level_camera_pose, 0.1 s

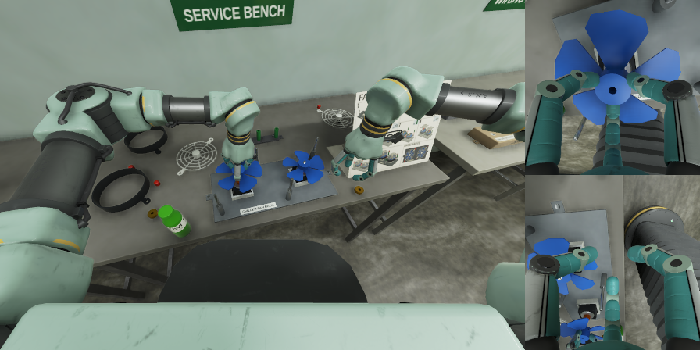R 259 411 339, 0 100 0, -35 0 -94, 43, tips 0 -29 146, 26 15 146, -26 15 146. L -83 454 380, -13 99 9, 85 6 52, 36, tips 0 26 146, 23 -13 146, -23 -12 146. Base. Head 0 52. Camera 586, 0 79 62, 100 0 0
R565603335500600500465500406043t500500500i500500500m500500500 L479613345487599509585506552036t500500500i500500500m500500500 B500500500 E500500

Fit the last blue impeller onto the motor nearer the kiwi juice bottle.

Rt500499500m500500501 L479616345488599509585506552021t500482492i482514490m517513491
